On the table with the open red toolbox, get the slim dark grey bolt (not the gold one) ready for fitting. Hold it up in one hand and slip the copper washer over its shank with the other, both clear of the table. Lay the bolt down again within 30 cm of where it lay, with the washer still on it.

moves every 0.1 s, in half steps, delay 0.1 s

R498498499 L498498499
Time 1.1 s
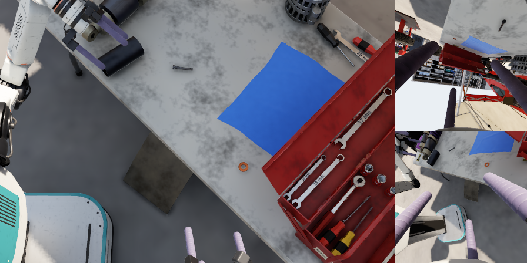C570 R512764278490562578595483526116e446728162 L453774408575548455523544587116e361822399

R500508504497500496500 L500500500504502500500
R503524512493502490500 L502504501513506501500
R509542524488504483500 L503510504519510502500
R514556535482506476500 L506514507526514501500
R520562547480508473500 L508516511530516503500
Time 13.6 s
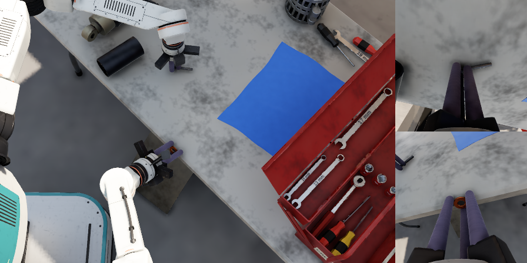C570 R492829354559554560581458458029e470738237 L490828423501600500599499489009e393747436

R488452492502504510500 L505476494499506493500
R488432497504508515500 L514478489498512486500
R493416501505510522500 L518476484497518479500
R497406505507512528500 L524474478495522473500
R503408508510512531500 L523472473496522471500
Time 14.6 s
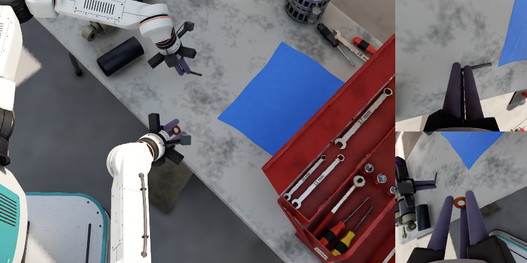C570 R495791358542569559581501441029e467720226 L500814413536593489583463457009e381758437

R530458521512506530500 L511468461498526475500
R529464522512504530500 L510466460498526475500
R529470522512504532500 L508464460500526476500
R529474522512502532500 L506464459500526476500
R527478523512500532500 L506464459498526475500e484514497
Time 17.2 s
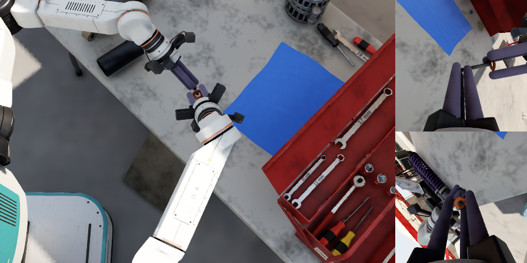C570 R507783380484567573553568450029e469747248 L506792389565561455514433427009e369770434

R497500501
hold
hold
R495506506
R493512515
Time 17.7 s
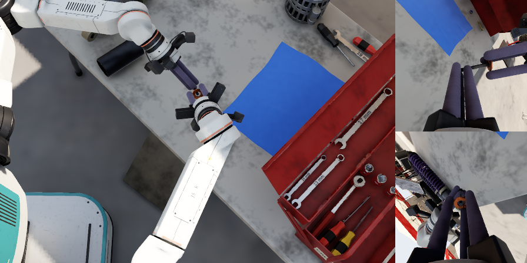C570 R507784381484567573553568450029e468747249 L506792389565561455514433427009e369770434

R492514516
R494510513500500500500
R496508509
R497504505
hold
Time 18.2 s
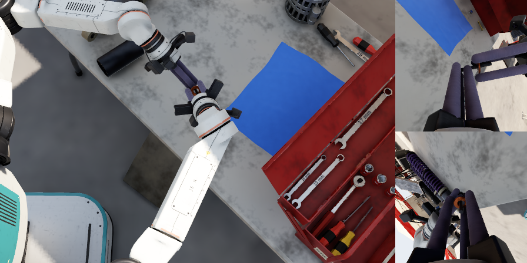C570 R506787385483567573553568450029e467749254 L506792389565561455514433427009e369770434

R496498498
hold
hold
R496498498500500500517
hold
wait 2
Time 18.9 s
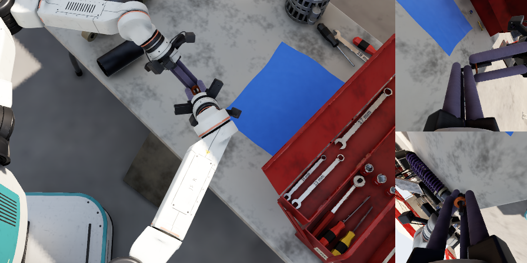C570 R506788386483567573553568450030e467750254 L506792389565561455514433427009e369770434

hold
hold
R499490488
R502478477
R508464460
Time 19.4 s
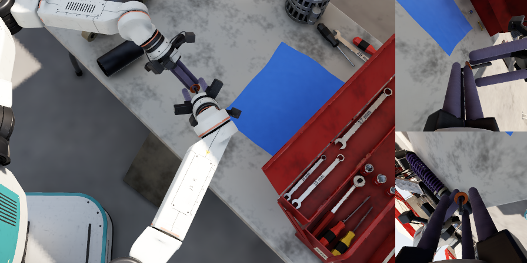C570 R506788386483567573553568450046e467749253 L506792389565561455514433427009e369770434

R508450444
R511442434 L496504498505500503500
R512440433 L491518500513498506500
R508448444 L487532509520496509500
R502462468 L484544521528494511500
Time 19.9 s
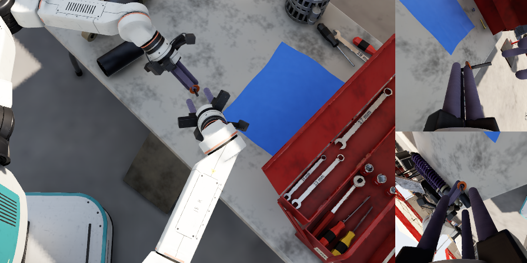C570 R509774371484567573553568449046e471743239 L505794389564565458515436425009e369769434

R500476487 L482548534532492513500
L482546544532492513500
L482546549533494513500
L482546553534494512500
L481548555533492511500
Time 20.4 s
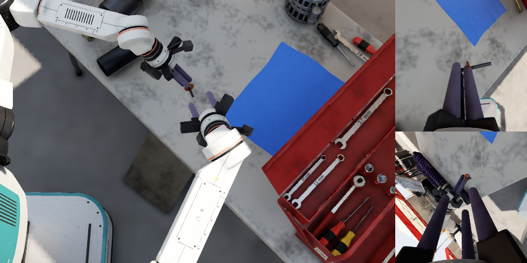C570 R510769367484567573553568450046e471740236 L501807399557580483526462411010e370766435

L479548550529492509500
R496498498 L481544542525494507500
L485540533522494506500
L490532522515496505500
L494524508
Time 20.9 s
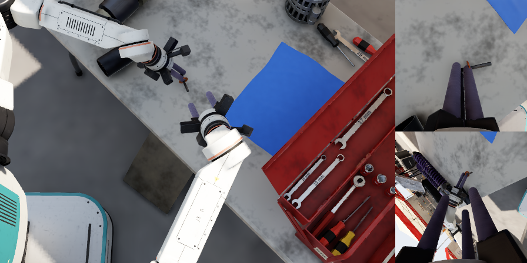C570 R510769366483567573553568450046e471740236 L497820412552586506533486407009e369764435

L496518500
L498510499
L499504497
hold
hold
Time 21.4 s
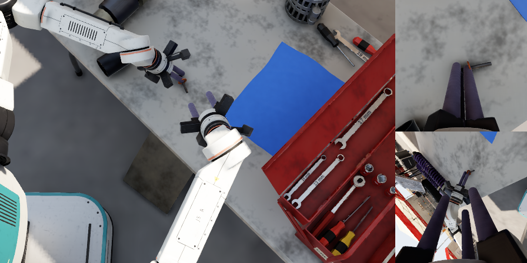C570 R510769366483567573553568450046e471740236 L496826414550586510534491406009e370763435

hold
L498498499500500500511
hold
hold
hold
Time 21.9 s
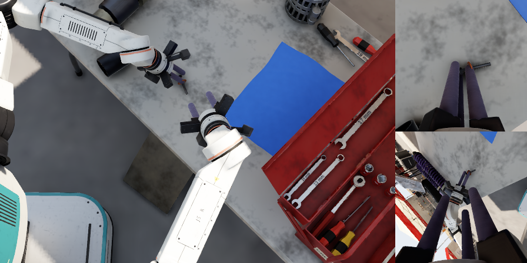C570 R510769366483567573553568450046e471740236 L496825414550586510534491407020e370763435

L495496497
L487486499
L478468501
L467448500
L456436495500500500520
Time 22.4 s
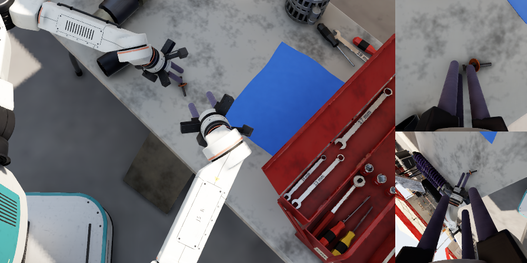C570 R510769367483567573553568450046e471740236 L494823414550586510534491407021e367765435

L446432488
L440436481e458530485
L444448478
L458464481
L478484490502500501500
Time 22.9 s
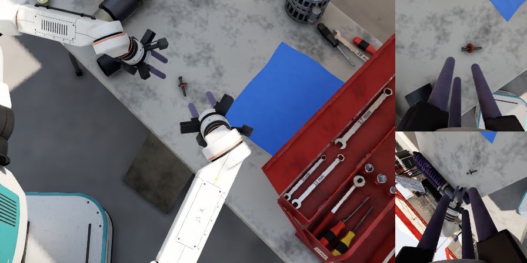C570 R510769366483567573553568450046e471740236 L481807411551586510534491407041e355772431

L495494497
L499498497500500500500
L499498497
hold
hold
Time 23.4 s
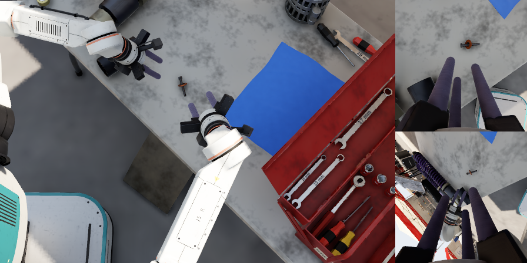C570 R510769367483567573553568450046e471740236 L477804409551586510534491406041e353773430

hold
hold
hold
hold
hold
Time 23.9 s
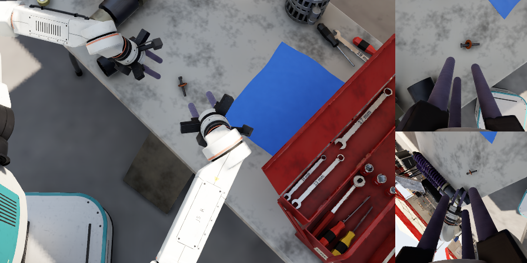C570 R510769367483567573553568450046e471740236 L477804409551586510534491406041e353773430

done
